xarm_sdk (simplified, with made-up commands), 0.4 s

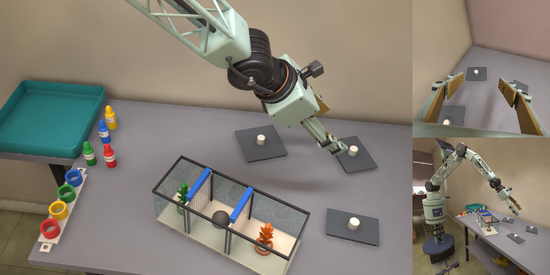R 1036 497 985, 62 30 -73, 29 -95 -15, 110. Base. Camera 830 -215 1653, -9 69 -72, 99 13 0
arm.set_servo_cartesian([1035.9, 497.0, 985.3, -168.6, -42.0, 9.3])
arm.set_gripper_position(532)
base.move(0.0, 0.0, 0.0)

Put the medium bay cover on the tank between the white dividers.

arm.set_servo_cartesian([1074.3, 532.2, 968.0, -170.8, -38.4, 13.9])
base.move(-0.1, 0.0, 0.0)
